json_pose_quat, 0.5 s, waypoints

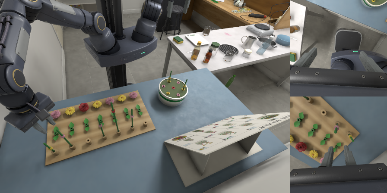R 482 -574 164, 0 1 -100, 50 -87 0, 26. L 297 191 351, 0 0 -100, 0 -100 0, 110. Camera 863 -456 632, -49 41 -76, 59 81 6
{"right": {"position": [0.482, -0.574, 0.164], "rotation": [0.003, -0.966, -0.258, -0.002], "gripper": 0.026}, "left": {"position": [0.297, 0.191, 0.351], "rotation": [0.000, -1.000, 0.000, 0.001], "gripper": 0.110}}

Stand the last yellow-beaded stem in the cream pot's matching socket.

{"right": {"position": [0.505, -0.612, 0.152], "rotation": [0.000, -0.966, -0.258, 0.000]}}
